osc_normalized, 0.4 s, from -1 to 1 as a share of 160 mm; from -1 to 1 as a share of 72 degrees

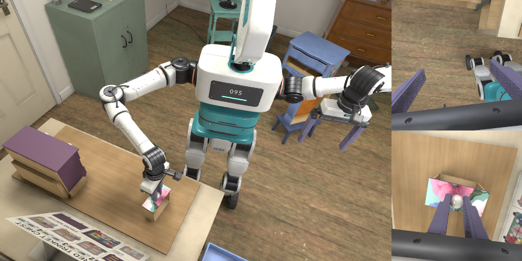R 481 -237 139, 0 0 -100, 96 -27 0, 23. L 340 300 467, 0 0 -100, 0 -100 0, 128. Base. Camera 944 -82 1106, -65 -4 -75, -16 98 8

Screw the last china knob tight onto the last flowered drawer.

[0.000, 0.000, 0.000, 0.000, 0.000, -0.009, 0.40, 0.000, 0.000, 0.000, 0.000, 0.000, 0.000, -1.00, 0.000, 0.000, 0.000]
